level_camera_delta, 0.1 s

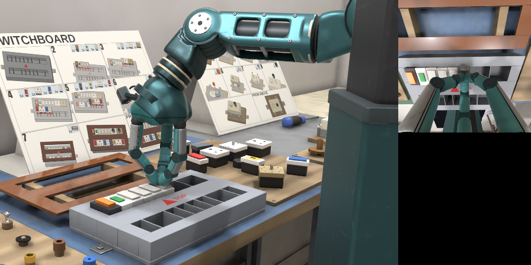R -52 284 867, -1 100 0, 94 0 34, 0, tips 0 -8 153, 6 4 153, -7 4 153. Base. Camera 340, 1 23 97, 100 -4 0

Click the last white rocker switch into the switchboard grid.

R501510500500500499507t500517490i478487484m523487484 B500500500
